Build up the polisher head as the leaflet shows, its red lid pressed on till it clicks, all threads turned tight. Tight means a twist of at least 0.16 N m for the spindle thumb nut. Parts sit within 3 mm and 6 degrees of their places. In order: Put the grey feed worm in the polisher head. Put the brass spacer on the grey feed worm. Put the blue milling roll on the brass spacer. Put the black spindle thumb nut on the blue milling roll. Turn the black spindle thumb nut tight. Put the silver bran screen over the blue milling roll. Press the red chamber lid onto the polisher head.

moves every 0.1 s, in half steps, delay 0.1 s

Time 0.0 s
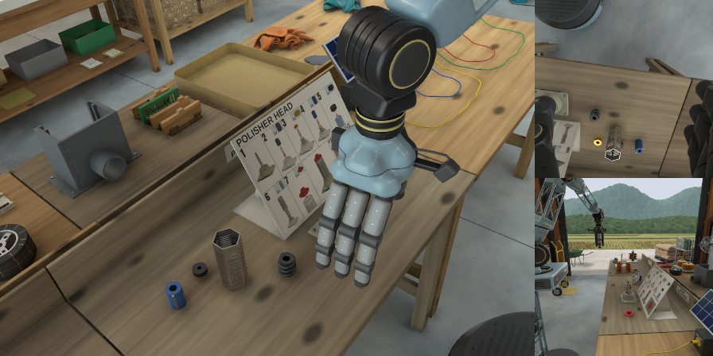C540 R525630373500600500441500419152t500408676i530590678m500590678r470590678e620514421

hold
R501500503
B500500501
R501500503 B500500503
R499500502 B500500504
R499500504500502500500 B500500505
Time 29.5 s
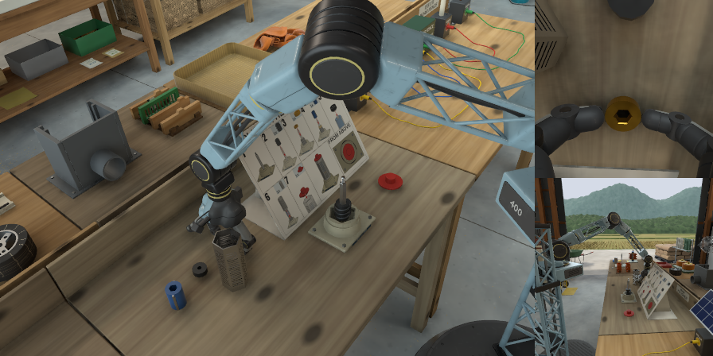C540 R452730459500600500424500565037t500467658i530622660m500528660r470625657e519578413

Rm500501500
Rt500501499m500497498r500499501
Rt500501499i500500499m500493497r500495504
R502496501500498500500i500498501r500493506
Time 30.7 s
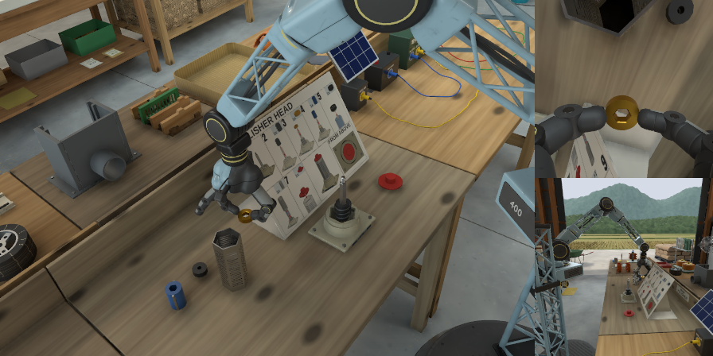C540 R470699456499600500407499536031t500470658i530609669m500524661r470606670e538547411

R605450492499466497500t500508497i500492505m500488495r500494504
R606452498499466497500t500509497i500492505m500487495r500494503
R606452509498464499500i500493504m500487494r500494503
R604452520498464499500
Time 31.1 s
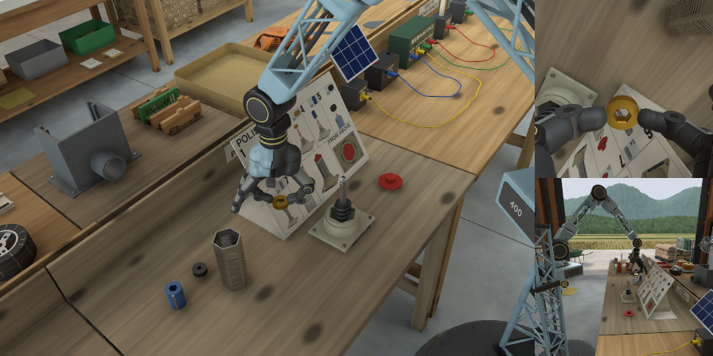C540 R493689456499600500400499510031t500470658i530600674m500525661r470599674e556531414

R601452532499466497500i500497501r500497502
R598456540499466497500
R597462546499466497500i500497501r500498501
R594470547499468497500
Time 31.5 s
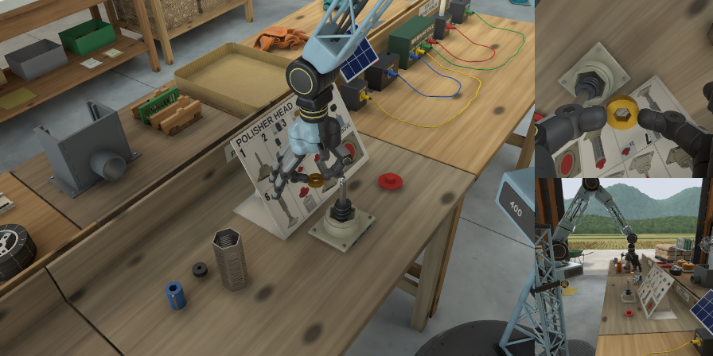C540 R515679464499600500401499483031t500470659i530597675m500525661r470596676e574520420

R574496536501472498500
R549520524501478498500
R523520512499488497500
R506508506
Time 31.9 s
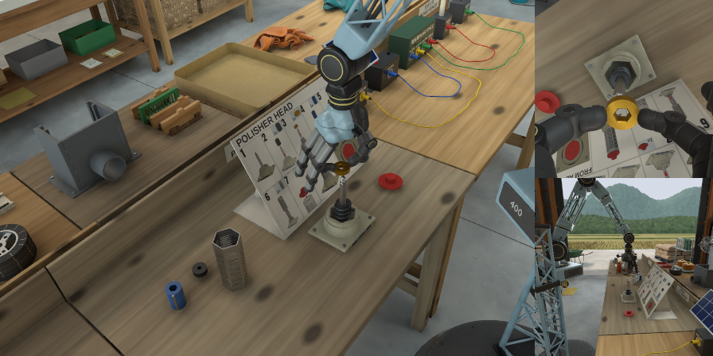C540 R527681470500600500405500467031t500470659i530595676m500525661r470595676e579518425

hold
hold
R500498500
hold
